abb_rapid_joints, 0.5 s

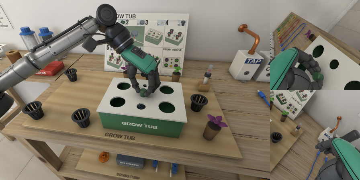R joints 43 110 6 122 107 -80 33, 398 -329 291, 0 0 -100, 100 0 0, 96, tips 15 -12 123, 21 106 124, 4 106 125, -13 107 122, -28 104 102. L joints 91 31 -65 86 111 -85 -52, 496 19 124, 0 -4 -100, 30 95 -4, 15, tips 15 -31 124, 24 -61 125, 6 -62 125, -10 -43 56, -22 -42 51. Torso joints 194. Base. Head 6 29. Camera 174 9 390, 77 9 -63, 10 -100 -2
T_ROB_R: MoveAbsJ [42.7,109.7,6.4,122.0,107.2,-80.5,32.6], vmax, fine, tool0;
T_ROB_R: g_MoveTo 96.0;
T_ROB_R: Set_thumb [15.0,-12.0,123.1];
T_ROB_R: Set_index [21.1,105.6,124.2];
T_ROB_R: Set_middle [4.0,106.3,125.3];
T_ROB_R: Set_ring [-12.5,106.7,121.6];
T_ROB_R: Set_little [-28.2,104.3,102.2];
T_ROB_L: MoveAbsJ [90.6,30.9,-64.7,86.3,110.8,-85.1,-52.2], vmax, fine, tool0;
T_ROB_L: g_MoveTo 15.4;
T_ROB_L: Set_thumb [15.2,-31.0,124.0];
T_ROB_L: Set_index [23.7,-60.7,125.2];
T_ROB_L: Set_middle [5.9,-62.1,125.3];
T_ROB_L: Set_ring [-9.9,-42.5,56.1];
T_ROB_L: Set_little [-21.8,-41.6,51.1];
Set_torso [193.6];
Set_base [0.0,0.0,0.0];
Set_head [5.6,28.6];

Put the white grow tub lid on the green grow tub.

T_ROB_L: MoveAbsJ [90.5,30.9,-64.7,86.3,110.7,-85.1,-52.3], vmax, fine, tool0;
T_ROB_L: g_MoveTo 31.6;
T_ROB_L: Set_thumb [15.2,-23.6,124.1];
T_ROB_L: Set_index [23.8,-69.5,125.2];
T_ROB_L: Set_middle [5.9,-70.5,125.5];
T_ROB_L: Set_ring [-9.8,-39.5,59.2];
T_ROB_L: Set_little [-21.8,-40.6,52.0];
